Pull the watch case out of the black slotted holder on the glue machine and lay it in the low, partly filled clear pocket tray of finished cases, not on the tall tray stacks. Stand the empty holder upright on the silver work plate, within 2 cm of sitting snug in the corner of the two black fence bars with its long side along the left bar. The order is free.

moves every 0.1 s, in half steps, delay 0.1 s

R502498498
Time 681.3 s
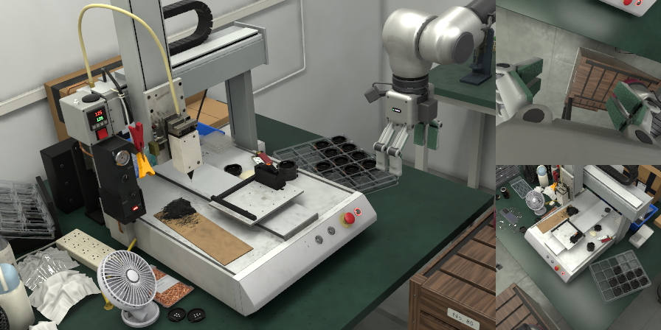C531 R562666518500600500571500570112

R496500506
R487504518
R473512537
R458522561
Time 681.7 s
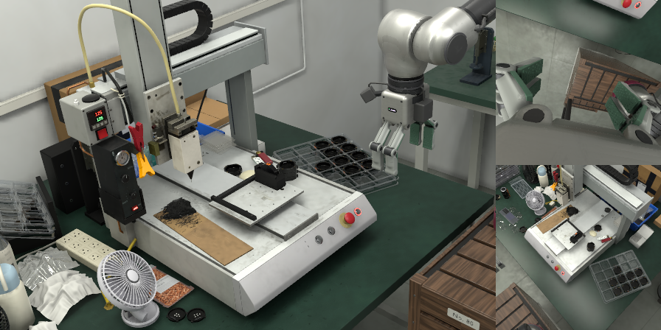C531 R560667521500600500571500570112

R446528576
R441528582
R439530584
R437530584
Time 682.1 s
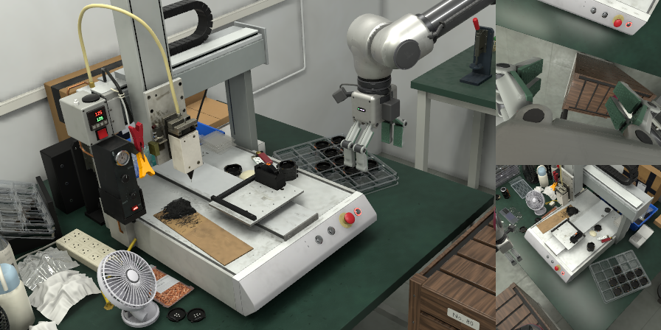C531 R547673538501600499571500570112

R437530584
R439530584
R439530586
R439528586
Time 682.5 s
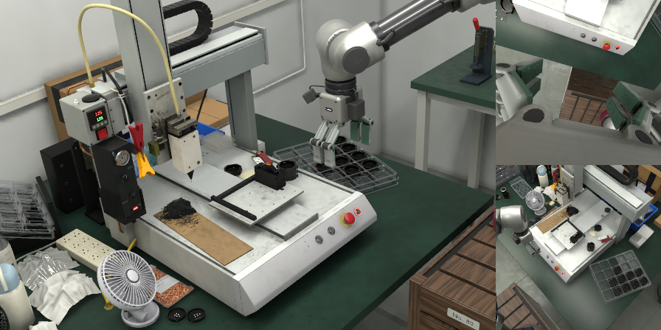C531 R534681557501600499571500570112

R439530584
R437530584
R437530586
R439530586
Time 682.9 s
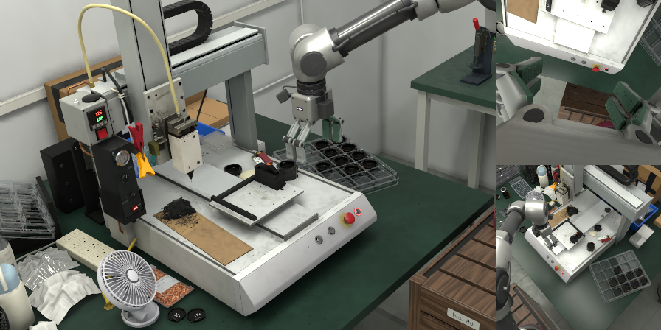C531 R520688576501600499571500570112

R439532584
R439534584
R439538582
R442540580
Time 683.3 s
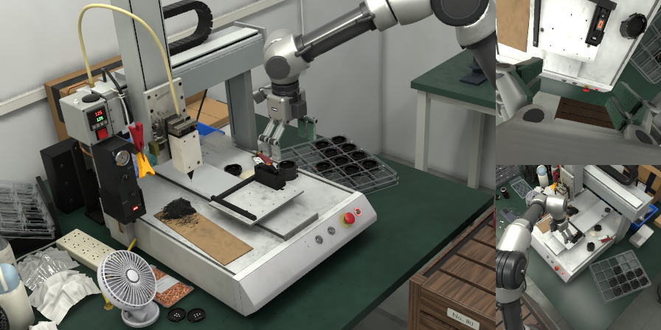C531 R507696595501600499571500570112

R450538569
R462534553
R477522533
R490510516
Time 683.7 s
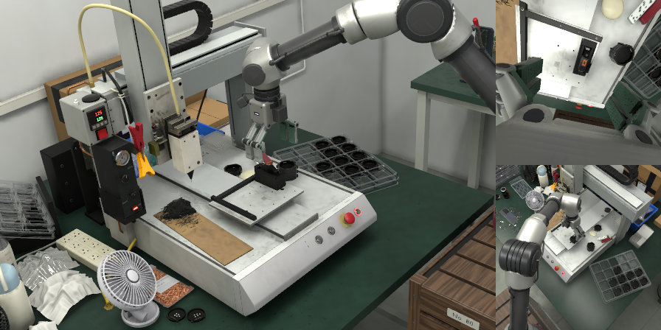C531 R497704608501600499571500570112

R496502504
R498498502
hold
hold
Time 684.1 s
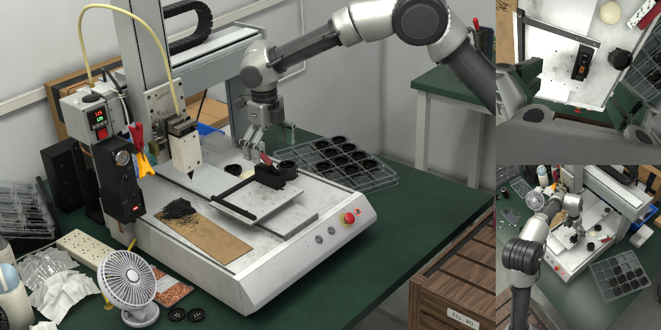C531 R495705610500600500571500570112

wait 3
R504494498
hold
hold
R502496498
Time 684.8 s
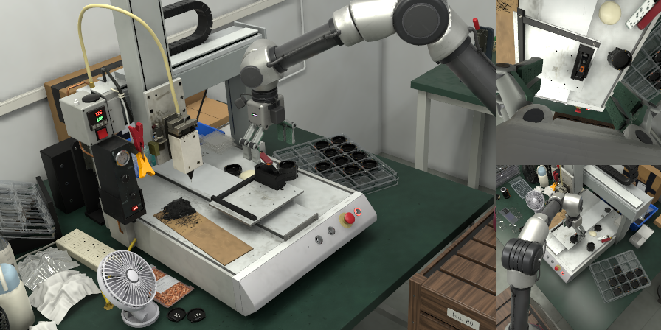C531 R496705610500600500571500570112

hold
R502498500502500500460
R500508504502500500460
R500522508500498500460
R498540514
R498554514500500502500
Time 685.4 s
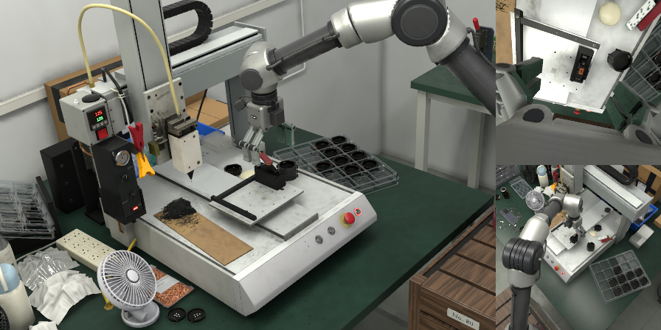C531 R495707611500600500571499571111

R498554508500500502469
R500542504
R502528502
R504516500
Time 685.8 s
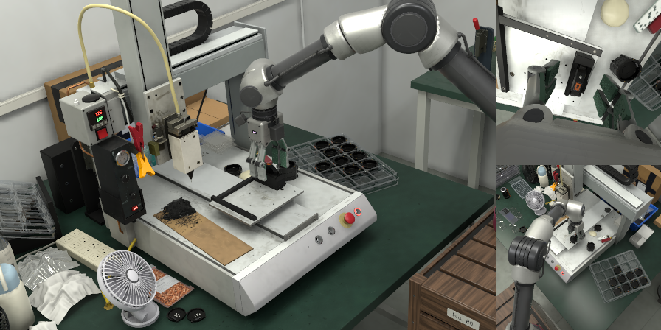C531 R494719613500600500571500571072

R502508500
hold
hold
hold
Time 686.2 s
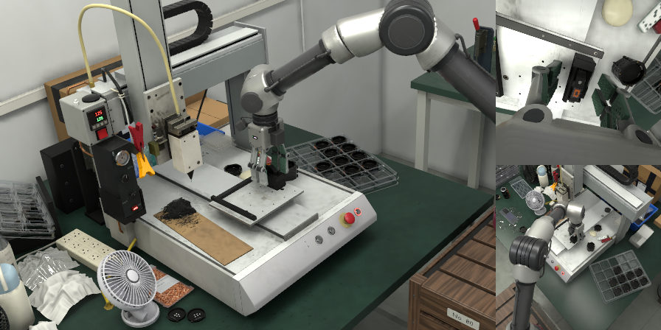C531 R494722613500600500571500571065

R502496498
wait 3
R502496500500500500460
R502496500500500500460
R502496500500500500460
hold
hold
R502498498500500500460
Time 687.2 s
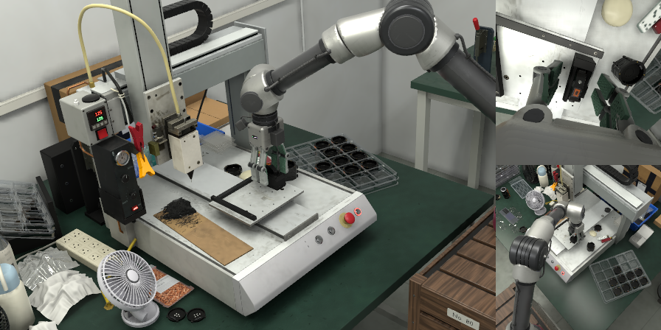C531 R494722613500600500571500571056

R502498498500500500462
hold
R502492498
R500480496
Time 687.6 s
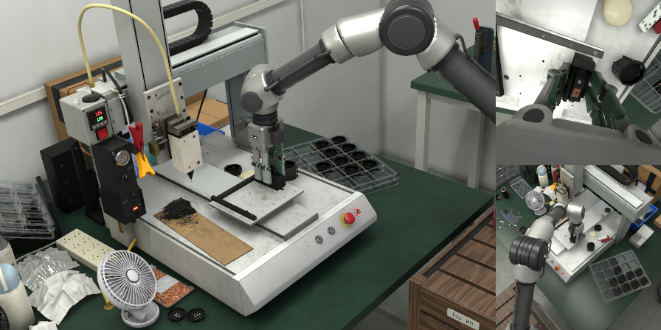C531 R494722613500600500571500571037

R485472482
R463478459
R446488440502502500500
R438496432
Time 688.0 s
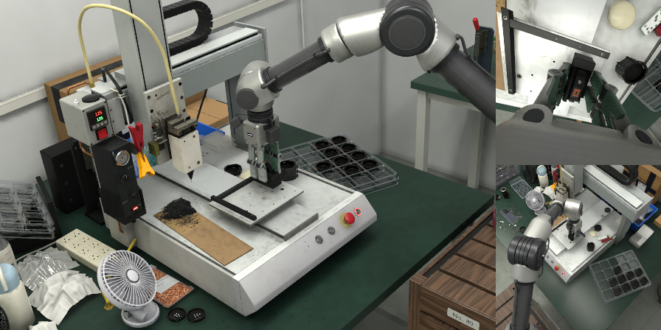C531 R490718608500600500571500571037

R440498434
R452500446
R465498461498502502500
R479498475
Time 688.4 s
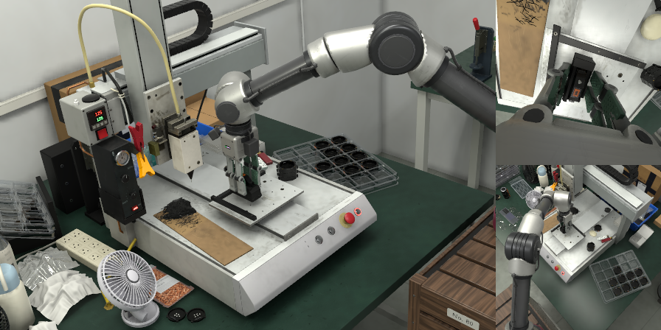C531 R477718595501600501571499570037

R490496488
R500496496
hold
R502496500
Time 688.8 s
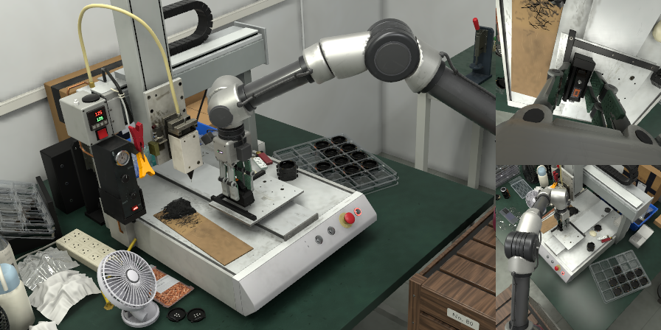C531 R474718591500600500572500569037

hold
R502500500
R500506500
R498512500
R498512498
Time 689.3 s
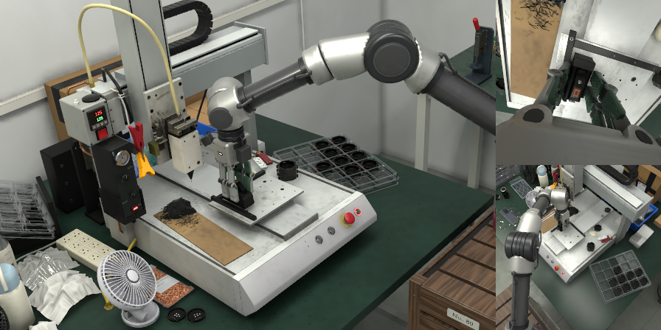C531 R474720592500600500572500569037

R500506498
hold
hold
R502500500500500500515
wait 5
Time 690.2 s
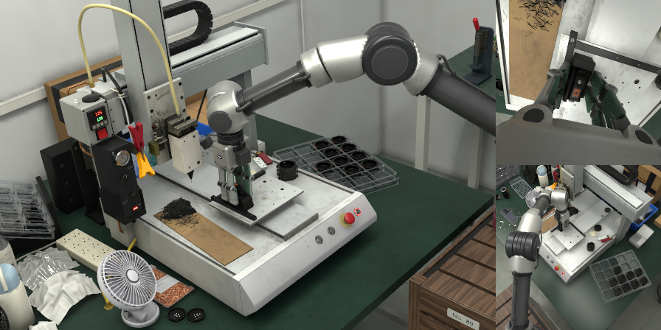C531 R473722591500600500572500569037

hold
hold
R502496500
hold
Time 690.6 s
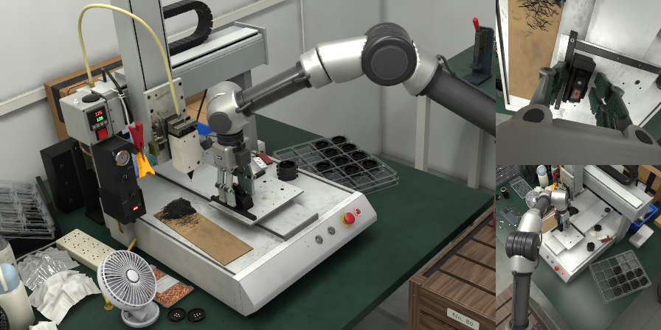C531 R473722591500600500572500569052

R502490500
R504484500
R502474498
R502466498
R502466496
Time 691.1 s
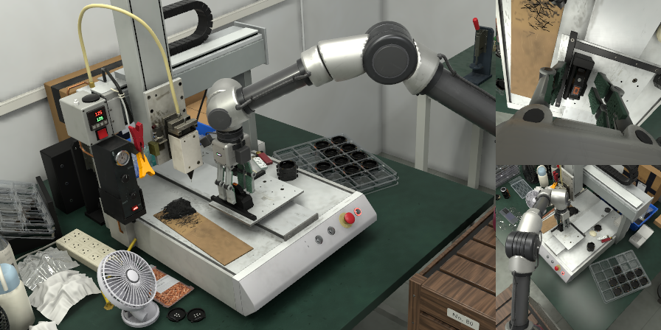C531 R473719591500600500572500569052

R502476496
R502486498
R502492500
hold
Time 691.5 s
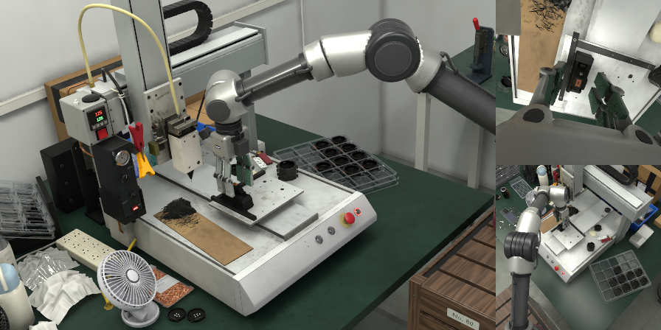C531 R473714591500600500572500569052

hold
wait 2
R502496498500500500460
R502496498500500500460
R502496500500500500460
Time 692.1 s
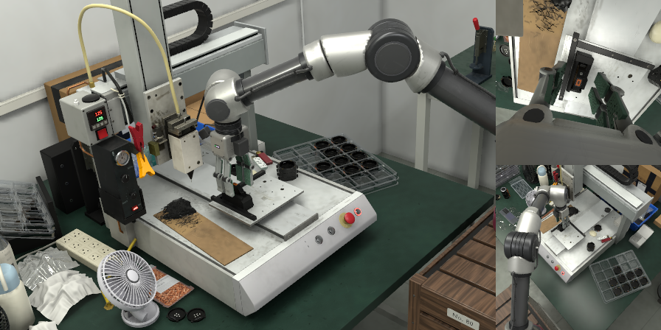C531 R473714591500600500572500569052

hold
R504498500500500500460
hold
hold
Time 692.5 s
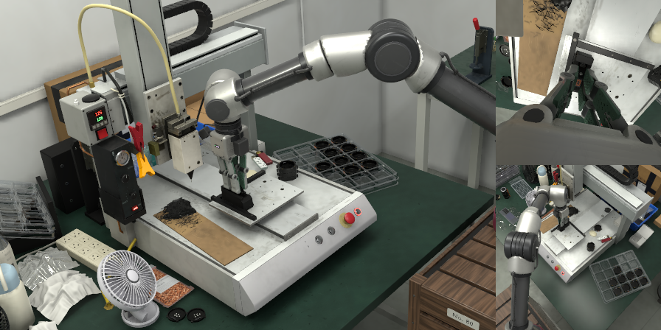C531 R473714591500600500572500569012

hold
R502490500
R502476500
R502458500
R504444500
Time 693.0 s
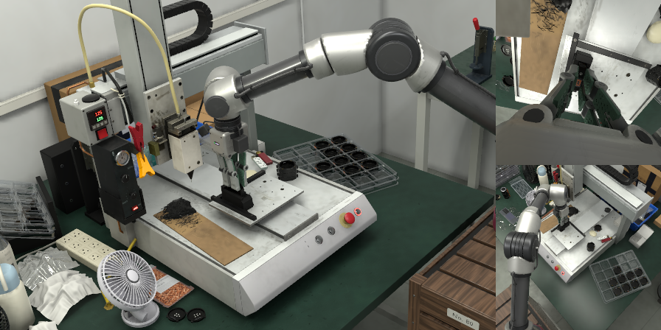C531 R473711591500600500572500569012

R502444498
R502458498
R502476500
hold
